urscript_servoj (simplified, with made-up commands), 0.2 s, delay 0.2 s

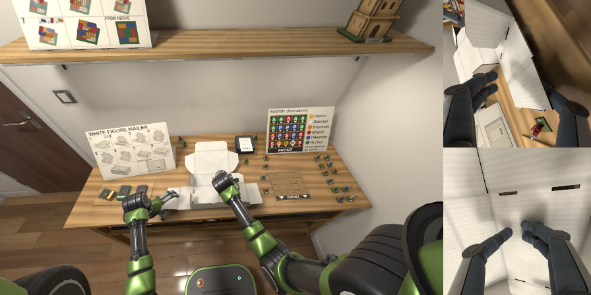R joints -26 4 91 -22 -58 -147, 529 -49 34, 4 -1 -100, -100 3 -4, 14, tips 0 -16 145, 12 14 147, -12 15 146. L joints 14 -9 105 7 -92 -60, 477 214 54, 51 -54 -67, -46 49 -74, 64, tips 0 41 146, 12 -40 147, -12 -40 147. Torso joints 712. Base. Head -5 50. Camera 110 -6 894, 64 -6 -76, -10 -100 0
right: servoj([-0.4451, 0.0662, 1.5915, -0.3797, -1.0090, -2.5715])
right: rq_move(227)
right: set_thumb([0.000, -0.016, 0.145])
right: set_index([0.012, 0.014, 0.147])
right: set_middle([-0.012, 0.015, 0.146])
left: servoj([0.2461, -0.1541, 1.8323, 0.1220, -1.6105, -1.0543])
left: rq_move(126)
left: set_thumb([0.000, 0.041, 0.146])
left: set_index([0.012, -0.040, 0.147])
left: set_middle([-0.012, -0.040, 0.147])
set_torso([0.712])
set_base([0.000, 0.000, 0.0000])
set_head([-0.0955, 0.8691])

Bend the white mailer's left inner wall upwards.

right: servoj([-0.5400, -0.0924, 1.5961, -0.8230, -0.6934, -2.1479])
right: rq_move(226)
right: set_thumb([0.000, -0.017, 0.146])
right: set_index([0.012, 0.015, 0.146])
left: servoj([0.2433, -0.1525, 1.7994, 0.1190, -1.5808, -1.0538])
left: rq_move(125)
